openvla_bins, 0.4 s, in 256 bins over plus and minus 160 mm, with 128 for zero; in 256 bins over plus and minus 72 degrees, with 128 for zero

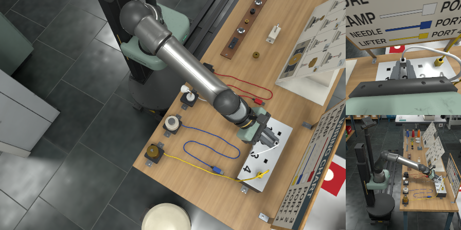R 322 88 833, 75 57 34, -53 82 -22, 15. Base. Camera 942, -7 -34 -94

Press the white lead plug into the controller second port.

129 130 131 126 126 127 0 128 128 128
